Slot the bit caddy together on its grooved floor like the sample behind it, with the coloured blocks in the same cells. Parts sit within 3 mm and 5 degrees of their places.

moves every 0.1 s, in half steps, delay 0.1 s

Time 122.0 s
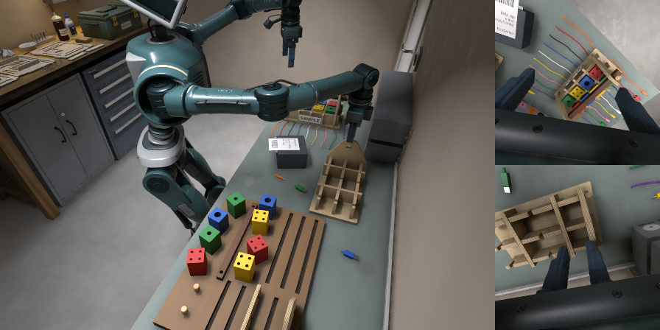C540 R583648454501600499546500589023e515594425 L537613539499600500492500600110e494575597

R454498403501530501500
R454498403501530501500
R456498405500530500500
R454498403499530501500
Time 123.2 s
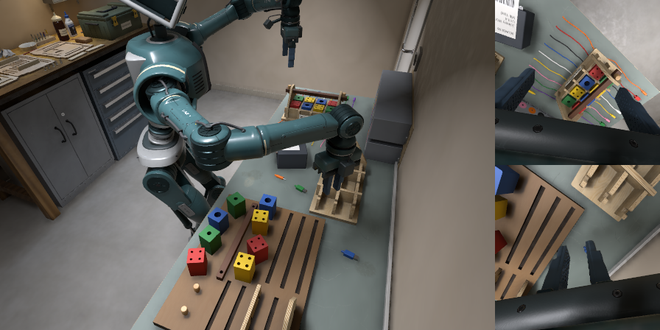C540 R552646392500600500592500540023e480594379 L537613539499600500492500600110e494575597

R454498403500530500500
R456498402500530500500
R456500405500530500500
R456500405499530501500
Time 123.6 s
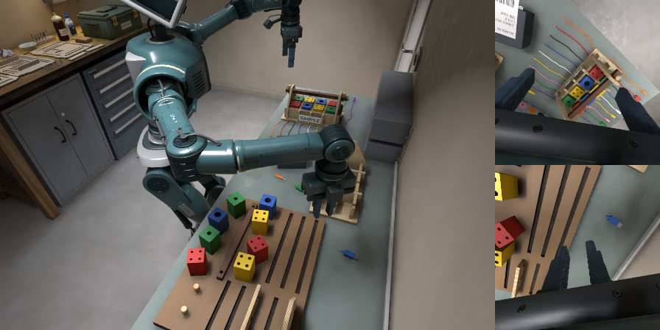C540 R542646371500600500598500518023e468596373 L537613539499600500492500600110e494575597

R454498403499530501500
R454498403500530500500
R456500405500530500500
R457500404500530500500
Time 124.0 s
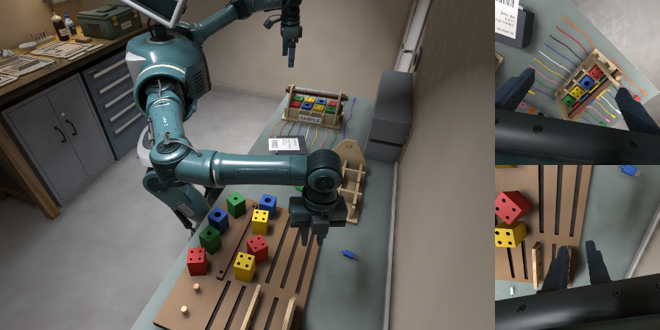C540 R532645350500600500600500496023e460597370 L537613539499600500492500600110e494575597

R456498402499530501500
R456500405499530501500
R458506411500528500500
R463514419500526500500
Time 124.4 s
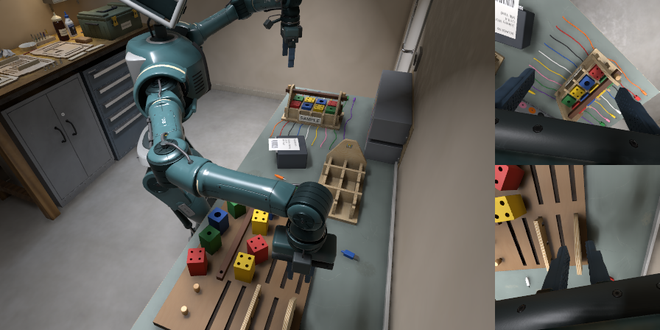C540 R522645329499600500596501473023e459597370 L537613539499600500492500600110e494575597

R477522445497518500500
R488524473497508500500
R496514490
R500504497
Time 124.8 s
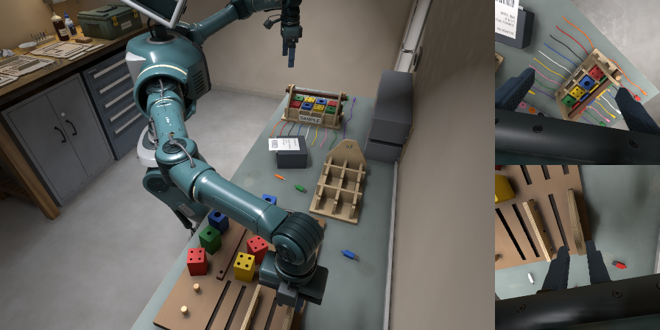C540 R517650319500600500593500463023e463598371 L537613539499600500492500600110e494575597

hold
hold
hold
hold
R500516500
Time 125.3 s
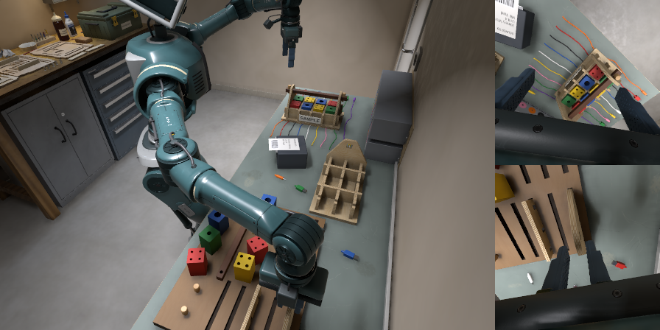C540 R517650319500600499593500463023e463598371 L537613539499600500492500600110e494575597

R500530500
R500540500
R500540500
R500530500
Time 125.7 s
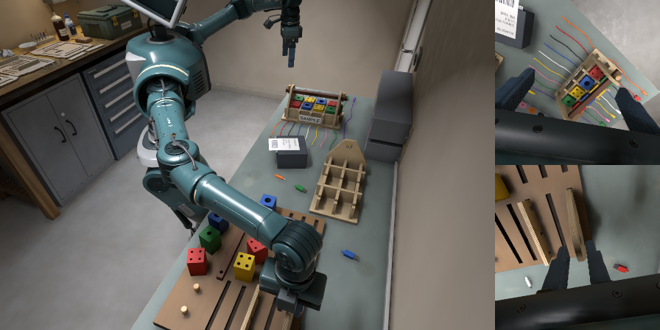C540 R517655319500600499593500463023e463599371 L537613539499600500492500600110e494575597

R501518501
R501508501
hold
hold
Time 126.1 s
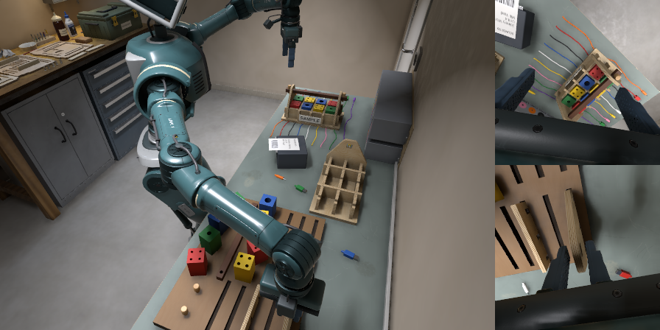C540 R517660319500600499593500463023e463600371 L537613539499600500492500600110e494575597

R500500500500500500476
hold
hold
hold
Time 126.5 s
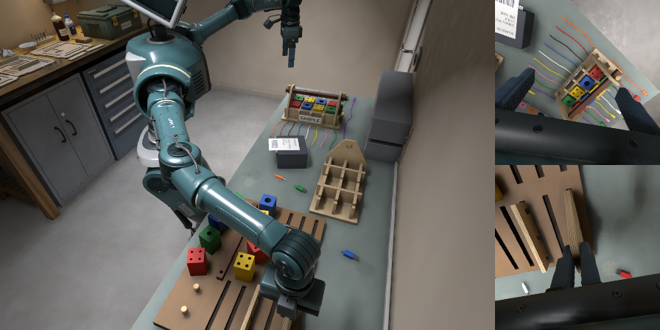C540 R517660319500600499593500463008e463600371 L537613539499600500492500600110e494575597

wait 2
R500498500
R500486500
R500468500
R503444506500498500500
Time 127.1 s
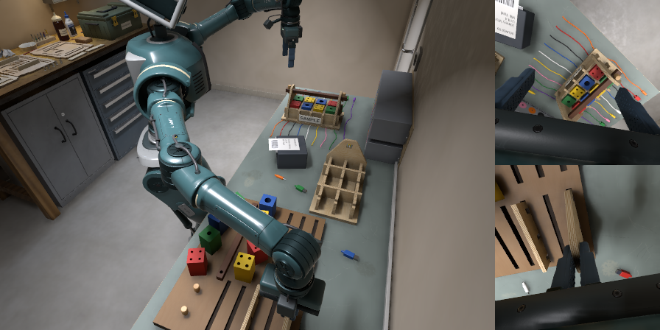C540 R517659319499600499593500463008e463600371 L537613539499600500492500600110e494575597

R507424513500494500500
R517416533500484500500
R526420552499474499500
R534436566500468497500
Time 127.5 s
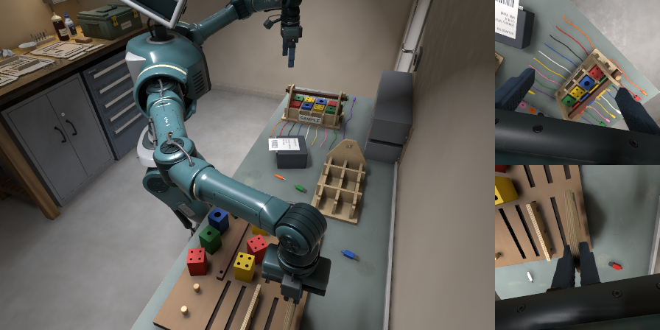C540 R519644322500600499595500468008e462597371 L537613539499600500492500600110e494575597

R538456574501464499500
R538474576501462499500
R539484578500462497500
R538492576500462497500
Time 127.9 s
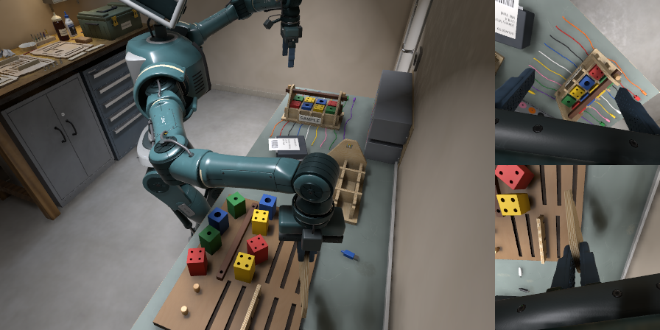C540 R528634338501600499600499494008e461596371 L537613539499600500492500600110e494575597

R541498577501462499500
R540502575501464499500
R539504578501462499500
R538506576501462499500
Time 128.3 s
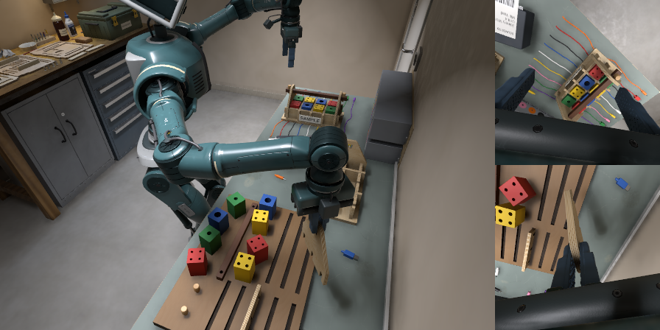C540 R535633352503600500598497519008e463596371 L537613539499600500492500600110e494575597

R538506576501462499500e526492511
R541508577503462497500e528488512
R541508577503464497500e532494514
R538508576501464499500
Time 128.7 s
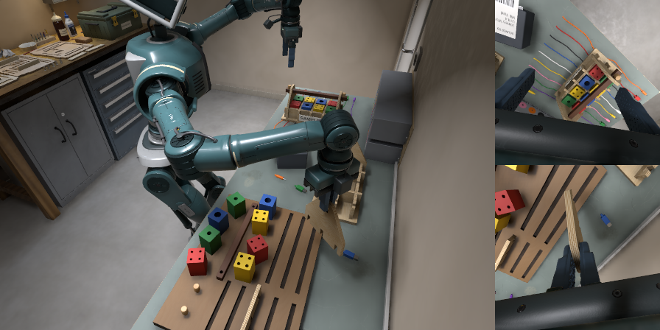C540 R545634371504600502587496549008e469595373 L537613539499600500492500600110e494575597

R538508576501462499500
R538506576501462499500
R538508576501464499500
R538510576503464497500
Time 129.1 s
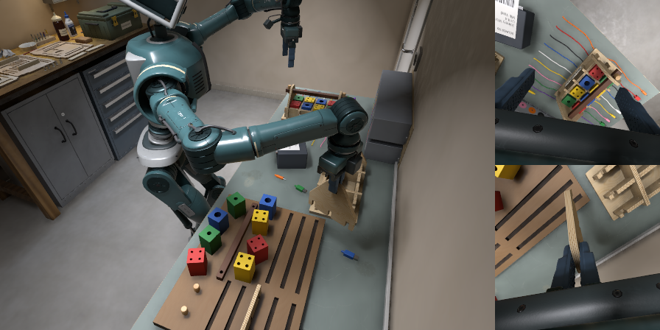C540 R554636388504600504570494572008e478594378 L537613539499600500492500600110e494575597

R537510575503462497500
R535516571501464499500
R532524563501470499500
R520528542501480499500
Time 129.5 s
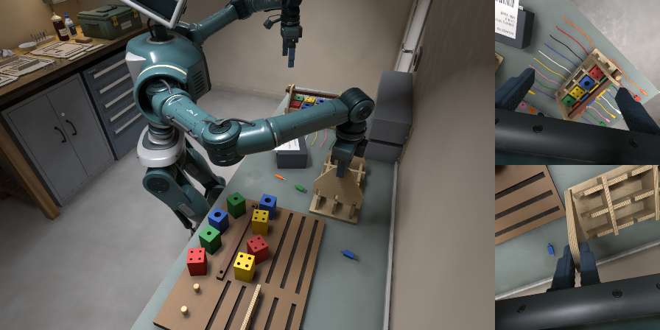C540 R562639404503600507547492588008e487595384 L537613539499600500492500600110e494575597

R509528519
R504516504500498500500
hold
hold
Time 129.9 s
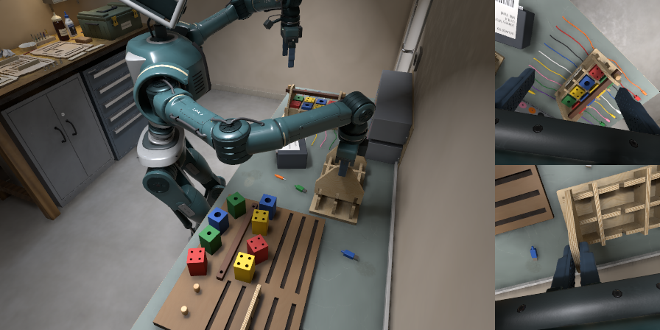C540 R565644410503600508539492592008e491596386 L537613538499600500492500600110e494575597

hold
R499508499
R499520499501500499500
R500526500
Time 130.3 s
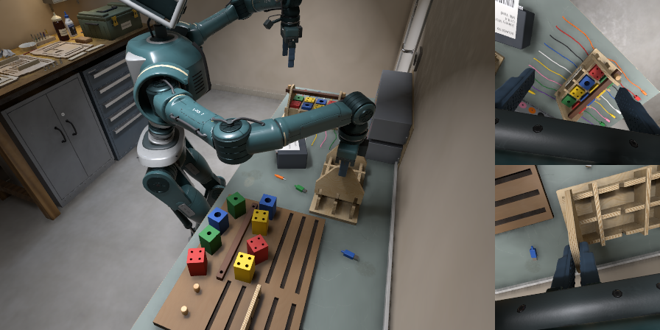C540 R565645410503600507539492592008e491597386 L537613539499600500492500600110e494575597

R499528501
R499530501
R499534501500498500500
R500534503499498501500
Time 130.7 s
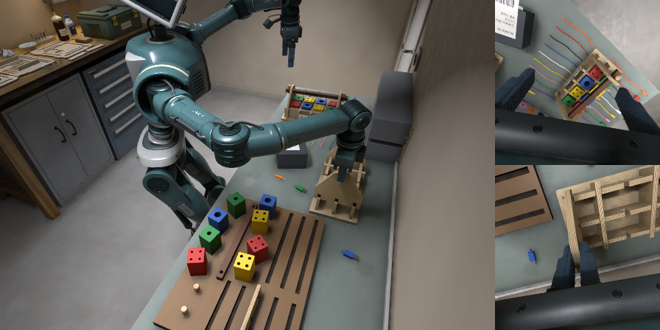C540 R565650410504600507539492592008e490598386 L537613539499600500492500600110e494575597

R501540501498500504500
R503544503497500506500
R504546504494500505500
hold
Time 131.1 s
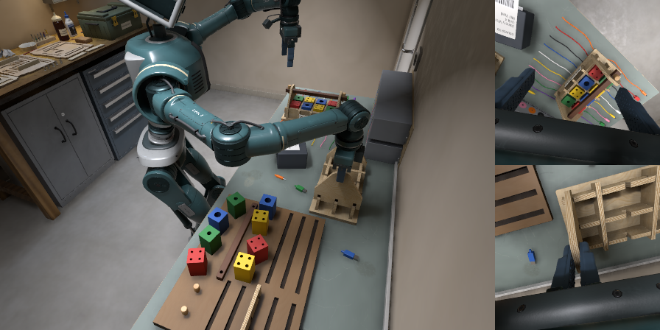C540 R565651411504600505539494592008e491599386 L537613539500600500492500600110e494575597

R501530499
R499508499500500500500
hold
R500504500
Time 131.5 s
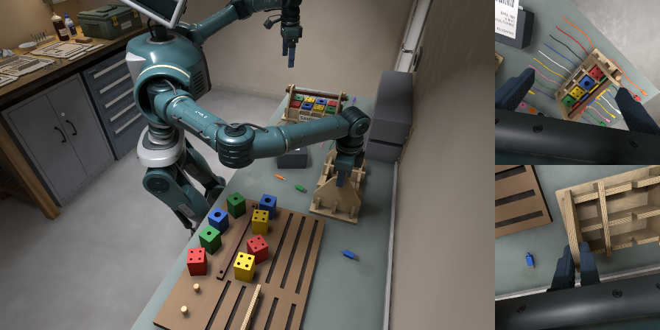C540 R565656411502600503538496592008e492600387 L537613539499600500492500600110e494575597

R501516501497500503500
R501526504494500503500
R500530503
R500522500e500498500
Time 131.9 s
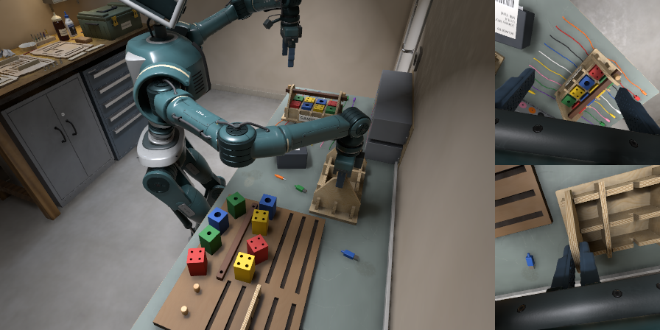C540 R565657411501600502538498592008e493601388 L537613539499600500492500600110e494575597

R499514501
R499506501500500500516
hold
hold
